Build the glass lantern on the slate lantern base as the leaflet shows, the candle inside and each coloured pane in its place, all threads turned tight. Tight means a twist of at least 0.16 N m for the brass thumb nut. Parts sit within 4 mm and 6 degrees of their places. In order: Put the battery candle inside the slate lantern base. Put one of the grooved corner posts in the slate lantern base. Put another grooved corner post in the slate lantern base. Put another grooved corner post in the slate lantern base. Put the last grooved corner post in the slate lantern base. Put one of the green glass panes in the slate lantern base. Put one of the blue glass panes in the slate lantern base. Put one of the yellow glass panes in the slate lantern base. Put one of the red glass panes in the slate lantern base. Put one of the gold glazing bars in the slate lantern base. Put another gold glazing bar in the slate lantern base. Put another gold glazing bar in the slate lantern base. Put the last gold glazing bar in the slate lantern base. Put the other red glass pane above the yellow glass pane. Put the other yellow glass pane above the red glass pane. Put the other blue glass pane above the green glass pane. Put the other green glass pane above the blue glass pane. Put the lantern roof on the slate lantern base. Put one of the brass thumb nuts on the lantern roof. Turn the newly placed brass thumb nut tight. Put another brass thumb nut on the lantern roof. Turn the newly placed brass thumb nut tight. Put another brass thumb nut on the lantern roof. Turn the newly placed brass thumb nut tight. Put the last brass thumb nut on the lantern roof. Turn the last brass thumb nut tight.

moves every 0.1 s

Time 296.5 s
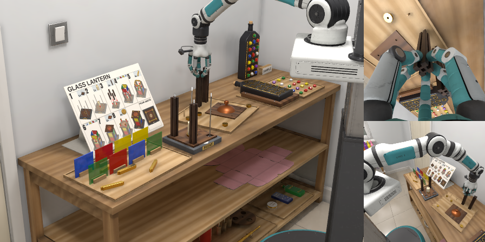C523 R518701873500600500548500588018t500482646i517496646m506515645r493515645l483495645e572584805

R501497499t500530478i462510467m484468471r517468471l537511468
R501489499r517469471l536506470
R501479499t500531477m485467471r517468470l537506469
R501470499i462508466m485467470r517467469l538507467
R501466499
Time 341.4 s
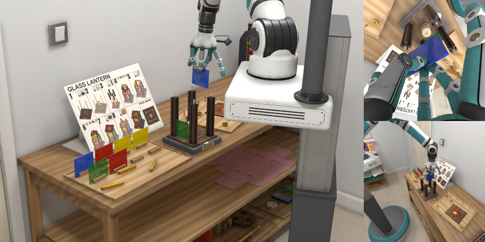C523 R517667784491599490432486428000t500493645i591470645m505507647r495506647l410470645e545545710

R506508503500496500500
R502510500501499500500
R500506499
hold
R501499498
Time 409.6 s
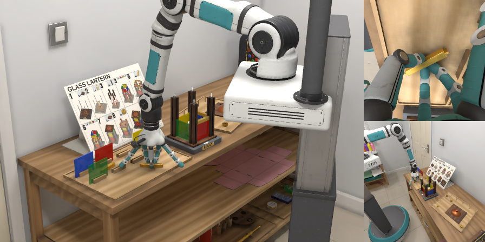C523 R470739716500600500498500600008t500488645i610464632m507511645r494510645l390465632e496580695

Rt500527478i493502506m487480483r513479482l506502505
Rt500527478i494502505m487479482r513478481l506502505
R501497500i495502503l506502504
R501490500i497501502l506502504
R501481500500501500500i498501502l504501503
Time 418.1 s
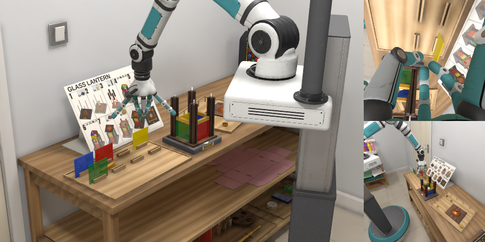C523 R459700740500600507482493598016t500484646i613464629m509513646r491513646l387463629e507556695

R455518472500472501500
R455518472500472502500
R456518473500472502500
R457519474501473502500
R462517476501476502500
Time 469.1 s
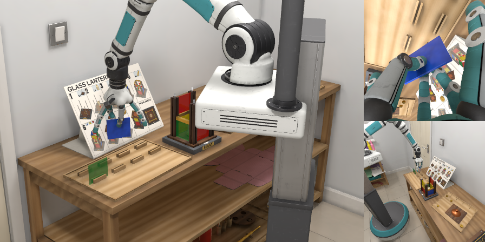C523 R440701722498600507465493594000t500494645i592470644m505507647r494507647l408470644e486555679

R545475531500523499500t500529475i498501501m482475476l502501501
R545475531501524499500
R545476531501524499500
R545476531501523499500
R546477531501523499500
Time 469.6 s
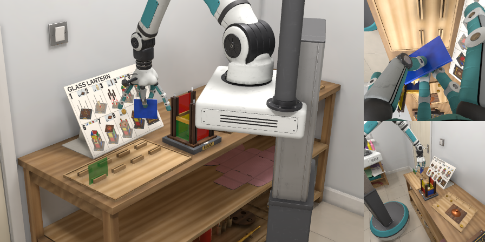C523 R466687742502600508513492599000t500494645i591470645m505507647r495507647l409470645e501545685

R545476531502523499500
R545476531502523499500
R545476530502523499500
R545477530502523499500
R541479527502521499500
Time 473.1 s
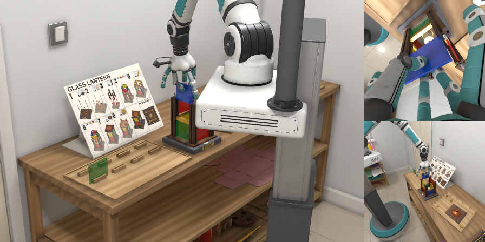C523 R500681766510599510567486573000t500494645i588471645m505507647r495507647l412471645e519545695

hold
Rt500530473r518476478
hold
R501501498
R501510498
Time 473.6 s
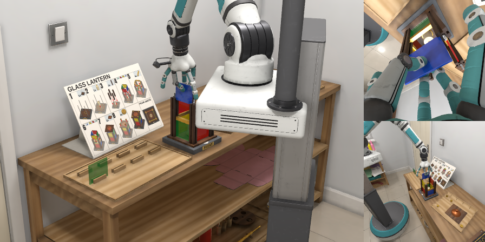C523 R500682766510599510567486573000t500494644i588471645m505507647r494507647l412471645e519545695

R501520499
R501529499
R501531499
R501524499
R500516499t500521484m487483486r512483487
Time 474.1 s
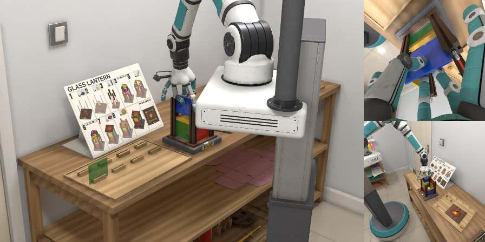C523 R500696766510599510567486573000t500494644i588471645m505507647r495507647l412471645e517554700

R500510498t500505497m497496497r503496497
R501507498t500499500m501500500r500501500
R501503499
Rt500500499m500500499r500500499
Rt500500499m500500499r500500499
Rt500496500i504499498m502503499r498503499l496499498
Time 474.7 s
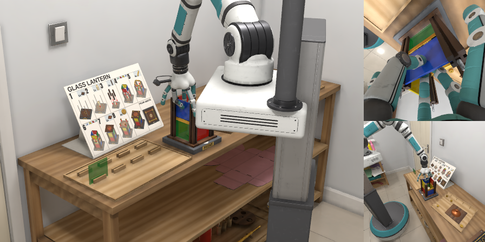C523 R500699766510599510567486573005t500492645i588471645m507510648r493510648l412471645e516556702

Rt500493501i511496494m502503499r498503499l489496494
Rt500492501i517494490l483494490
Rt500496502
Rt500500501i513496491l487496491
Ri509497493l491497493
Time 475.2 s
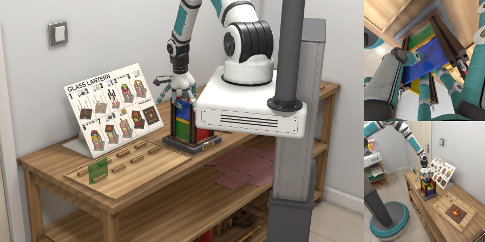C523 R500699766510599510567486573015t500484647i606465635m509512647r491512647l394465635e516556702

Rt500501500
R500496499i503499497l497499497
R500487499
R501478498i501500499l499500499
R501470498
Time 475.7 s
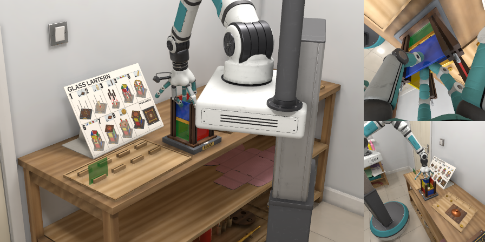C523 R500695766509599510567486573014t500485647i612464629m509512647r491512647l388464629e517553700

R500470498
R496480495499498500500
R491492490499494500500t500498500m501501500r499501500
R483502482499489500500
R475507474498484500500t500498500
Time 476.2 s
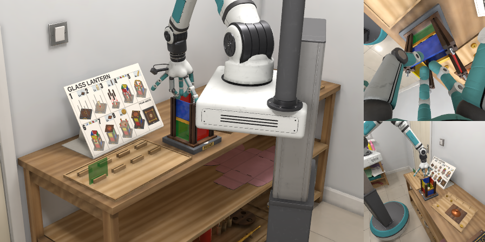C523 R496687762508599510561487578016t500484647i612464629m510513647r491513647l388464629e516547695

R468510466498480500500
R463512461498477500500
R461514459498476500500
R461514459498476501500
R461514460498475501500
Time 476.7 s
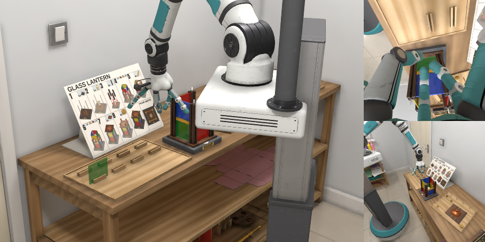C523 R476694741505599509523490597018t500483647i612464629m510513647r490513647l388464629e504547689

R461514460498475501500
R461514460498476501500
R462515460498476501500
R462515460499475501500
R461514460499475502500
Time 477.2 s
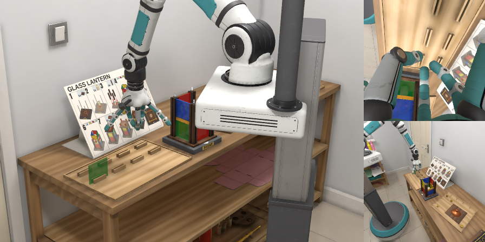C523 R457702722501600508481493598018t500483647i612464629m510513647r490513647l388464629e490551680

R461514460499476502500
R462515460500476501500
R462516460500476501500
R462514462500476502500
R467513467500479502500
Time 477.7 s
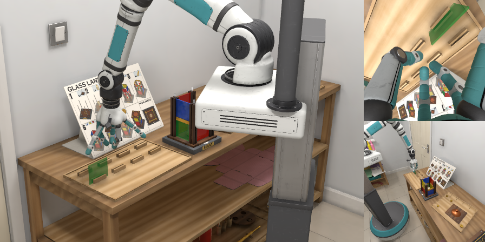C523 R433711698495600507436492577018t500483647i612464629m510513647r490513647l388464629e477558669

R474511472500483501500
R482509481500488501500
R489509488500492501500
R495510495
R500511499
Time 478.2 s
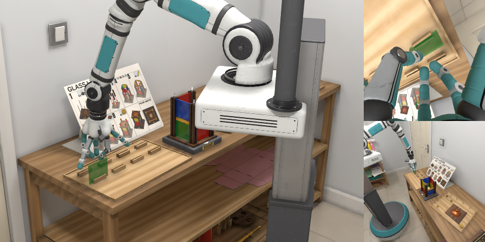C523 R424717688493600506422491562018t500483647i612464629m510513647r490513647l388464629e471564664

R501506501
hold
R501499500
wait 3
R501499501
hold
hold
R502505500
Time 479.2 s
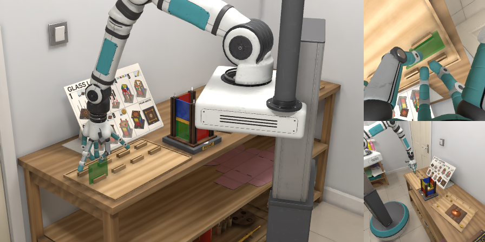C523 R424719689493600506422491562018t500483647i612464629m510513647r490513647l388464629e470566665

R502510500
R501513500
R501514500t500502500m498498500r501498500
R501512500t500505500m496496500r503496500
R501509500t500505500m496496500r503496500
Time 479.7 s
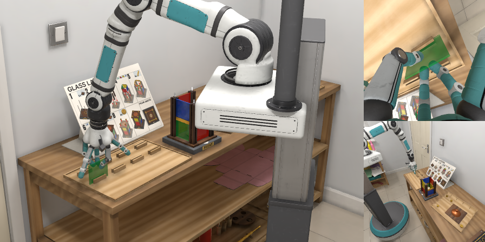C523 R424726689493600506422491562014t500485647i612464629m509512647r491512647l388464629e468572666

Rt500505500m496495500r504495500
Rt500505500m496495499r504495499
Rt500505500m495494501r504495500
Rm495494501r505494501
Rt500512492i498501502m492489491r508490492l502501502
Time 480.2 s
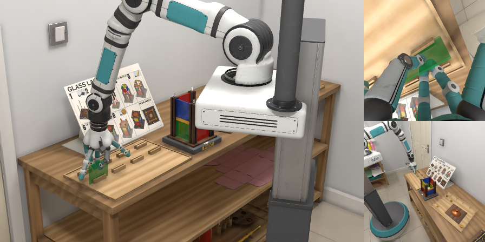C523 R424727689493600506422491562004t500491648i612464629m506508651r493508650l388464629e468572666

R501500500t500523481i496501504m485480479r515481481l504501504
Rt500531471i494502505m480475470r520475471l506502505
Rt500530474i494502505m481476473r519476474l506502505
R501497500t500528477i494502505m481474475r519475476l506502505
R501489500i494502505l506502505
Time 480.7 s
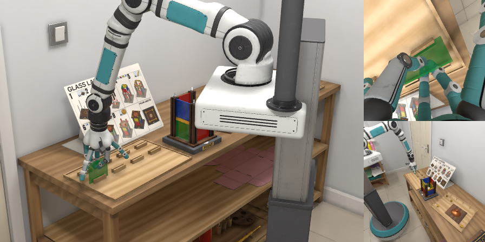C523 R424727689493600506422491562000t500494644i606466635m505507647r495507647l394466635e468572666

R501478500i494502504l506502504
R503465502i494502504r518474475l506502504
R506457505i493502504l507502504
R515455515499497500500i493502504m481474475l507502504
R525457524499493499500i493502504l507502504
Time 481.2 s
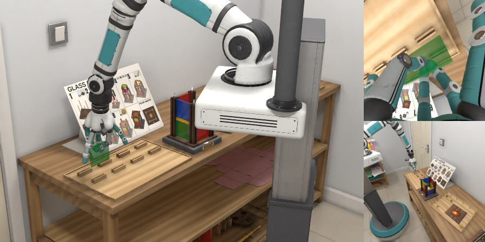C523 R426711690493600506422491561000t500494644i597469641m505507647r494507647l403469641e475557665

R532462532499487499500i494502503l506502503
R535467535499481499500
R536473535499475499500
R535476534500471500500
R534479533500469500500
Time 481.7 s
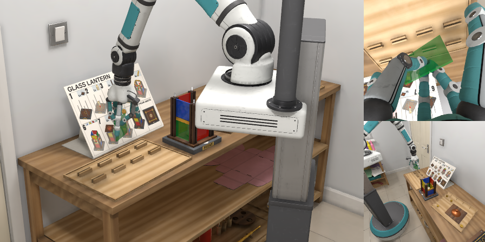C523 R445692710492600501404492527000t500494644i590471644m505507647r494507647l410471644e491543674

R533481534500467500500
R534483534499466500500
R535483534499465501500
R536483535500464502500
R538483537500465502500
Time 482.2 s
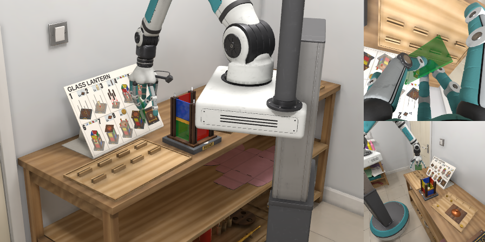C523 R463683729491599494407490464000t500494644i590471644m505507647r494507647l410471644e505539682

R540483539500467502500
R542484540500472502500
R542485540500479502500
R542486540500488501500
R541487540500495500500t500528476i499500501m481475476l501500501
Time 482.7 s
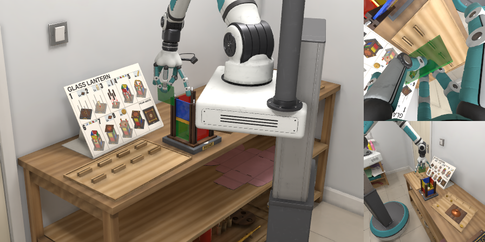C523 R483676749491599490431486429000t500494644i590471644m505507647r494507647l410471644e518541691

R542488540
R542489540
R542489540501500500500
R542491539
R539493537
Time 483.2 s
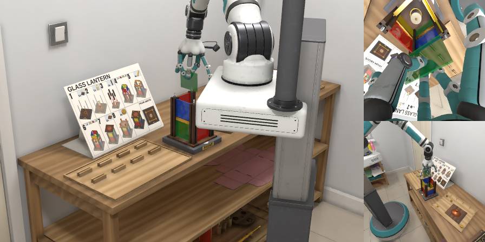C523 R507670774491599489433486427000t500494644i590471645m505507647r494507647l410471645e530547700

R533497532
R524502522
R515506513
R507509505
R502511501
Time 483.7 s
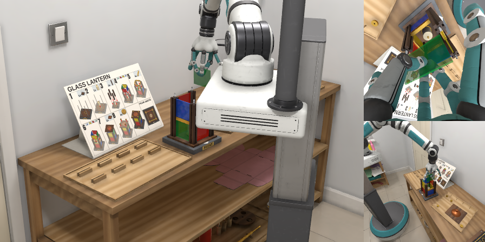C523 R518672785491599490433486427000t500494644i590471645m505507647r494507647l411471645e535556706

R500508499
hold
hold
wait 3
R500498498
hold
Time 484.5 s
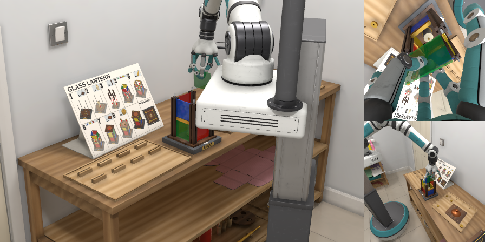C523 R518674785491599490433486427000t500494644i590471645m505507647r494507647l411471645e535557706

hold
hold
R500500499
R501503499499499502500
R501504499499499503500m481476477r519474475
R501505499499499503500
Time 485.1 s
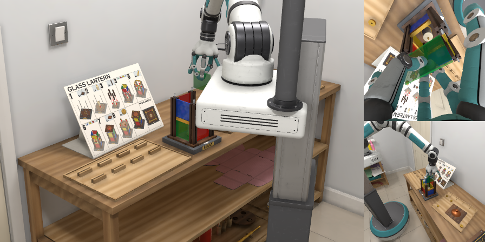C523 R518675785488599489434484426000t500494644i590471645m505507647r494507647l411471645e535558707

R500504499499499502500
R500504499
R500504499
R501505499
R501505499
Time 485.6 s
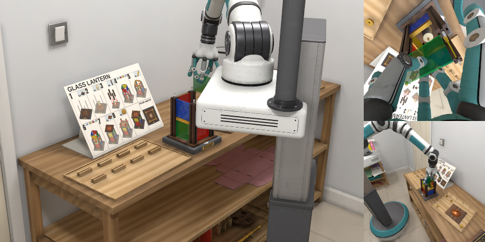C523 R518679785487598487435482426000t500494644i590471645m505507647r494507647l411471645e536560708

R500505499
R500504499
R500504499
R500503499
hold
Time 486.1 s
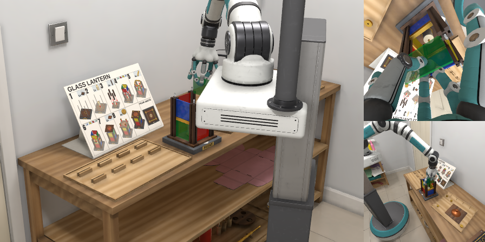C523 R518681785487598487435482426000t500494644i590471645m505507647r494507647l411471645e535562709

hold
hold
R501509498
R501519498
R501529499
R500531500
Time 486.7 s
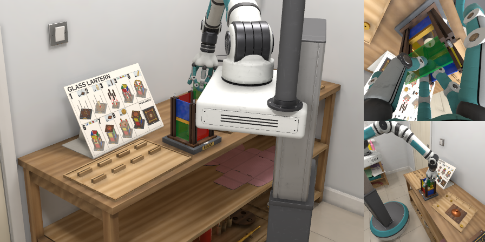C523 R518689785487598487435482426000t500494644i590471645m505507647r494507647l411471645e535567711

R500526498
R500517499t500523482m485481484r515480482
R500511499t500508495m495493496r506493495
R501508499t500499500m500500499r499500500
R501504499m500500499
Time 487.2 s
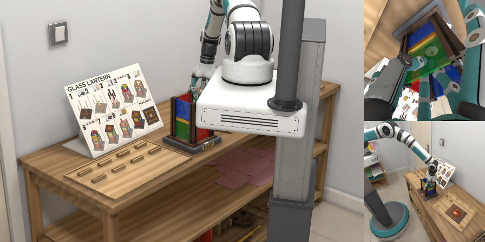C523 R518699785487598487435482426003t500493645i589471645m506509648r494508648l411471645e535575713

Rt500499499m500500499r500500499
Rm500500499r500500499
Rt500498499m501501499r499502499
Rt500496500m502502499r498502499
Rt500496500
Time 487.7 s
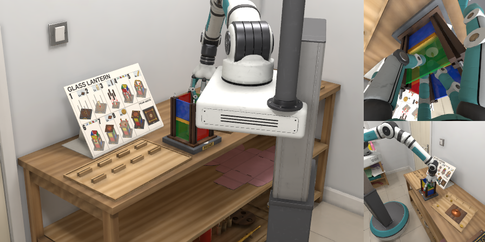C523 R518700785487598487435482426009t500489644i589471645m508511647r492511647l411471645e535575713

Rt500497501i507498496m502503500r498502500l493498496
Rt500498502i513496492m501502500r499502500l487496492
R500494499i513496492r500501500l487496492
R500487499t500499502i514496490l486496490
R500478499t500499501i511496491l489496491
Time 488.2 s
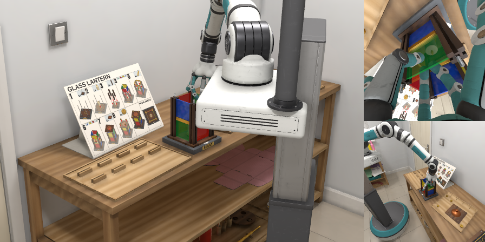C523 R518696785487598488435482426014t500486646i605466636m509513647r491512647l395466636e535573713

R500472498i509497493l491497493
R500472498i506498495m500499500l494498495
R501479499
R501488499
Ri502499498l498500498
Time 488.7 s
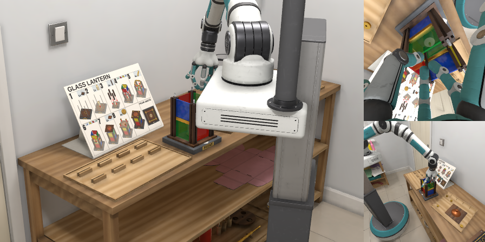C523 R518686785487598488435482426014t500486647i611464631m509512647r491512647l389464631e535565710

R500498499l497499497
Ri502499498
hold
Rt500496501i498501501m502503501r498503501l499500498
Rt500478506i492503506m512518506r488517506l506502504
Rt500452507i483506512m528540506r472539507l515505511
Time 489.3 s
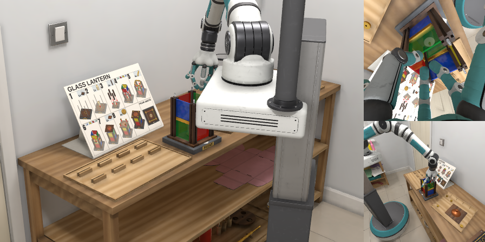C523 R518686785487598488435482426025t500479649i610464632m512516649r488516648l391465633e535565710

Rt500443502i478507514m538552500r462552500l521507513
Rt500449495i480506512m533545494r467545494l517506509
Rt500467492l509503503
Ri494502503
Rm503504498r497504498
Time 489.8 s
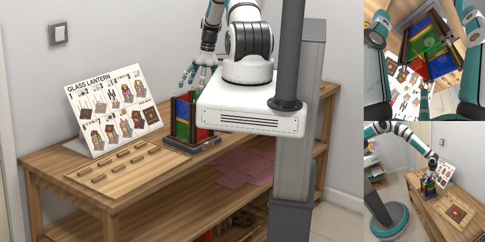C523 R518686785487598488435482426158t500411647i586472646m552571647r448571647l416473648e535565710

hold
Rt500501500
R500497499t500509500i497501500m498498500r502498500l503501500
R500492499t500513500i493502500m496495500r504495500l507502500
R501491498t500512500i491503500m494492500r506492500l509503500
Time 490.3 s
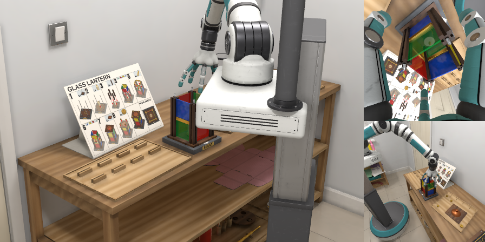C523 R518684785487598487435482426154t500418647i582473647m551570647r449570647l418474647e535564710

R501494498t500508500i490503500m494492500r506492500l510503500
Rt500506500i490503500m494492499r506492499l510503500
Rt500504500i490504500m494492500r506492500l510503500
Rt500504500i490504500m494492500r506492500l510503500
Rt500505500i490504500m494491500r506491500l511503500
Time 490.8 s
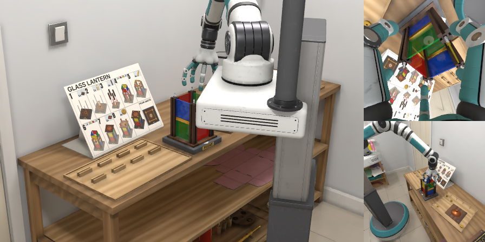C523 R518683785487598487435482426126t500428647i567479647m541557647r459557647l433478647e535563710

Rt500506500i489503500m494491500r506491500l511503500
Rt500507500i489503500m494491500r506491500l511504500 B499498501
Rt500508500i489503500m494491500r507491500l511504500 B496493502
Rt500508500i489504500m493491500r507491500l511504500 B494488503
Rt500508500i489504500m493491500r507491500l511504500 B491484504
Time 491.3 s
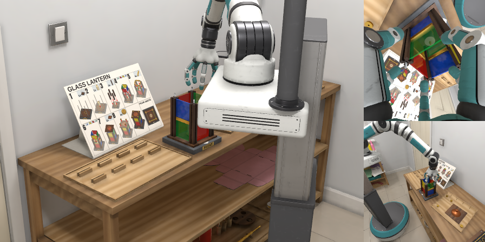C523 R519683787487598488435482426097t500439647i551483647m532544647r468544647l449484647e537564712

R501499500t500508500i489504500m493491500r507491500l511504500 B489480506
Rt500509500i489504500m493490500r507490500l512504500 B486475507
Rt500510500i489504500m493490500r507490500l512503500 B485471508
Rt500511500i489503500m493490500r507490500l512503500 B483468509
Rt500511500i488503500m493490500r507490500l511503500 B481465511
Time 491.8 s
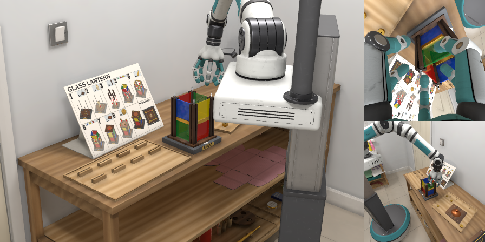C523 R525683798488598487437482424064t500453647i535489647m522530647r478530647l466489647e545564723

Rt500511500i489503500m493490500r507490500 B479461511
Rt500511500i494502500m496495500r504495500l506502500 B478459512
Rt500511499i496502499m497496499r503496499 B477457512
Rt500511499 B476455513
Rt500507497i487504494m492489494r508489494l512504494 B475454513
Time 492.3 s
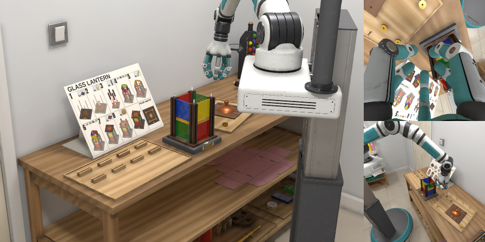C523 R534683816488598487441482421038t500471646i525492647m515521647r485521647l475492647e557564742

Rt500500501i499500500m499499500r500499500l501501500 B475453514
Rt500500501 B475453514
Rt500504499i495502498m497496498r503496498l505502498 B475453513
Rt500518491i478507486m486481486r514481486l523507486 B475454513
Rt500501501i503499501m502502501r499502501l498499501 B476455513
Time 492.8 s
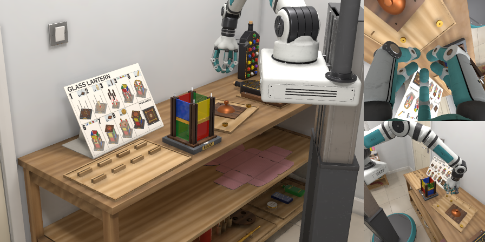C523 R543683836489598486445482418017t500479643i514496642m509512642r491512642l486496642e570563763

Rt500496503 B477457512
B478460511
B479462511
B481465510
B483468509
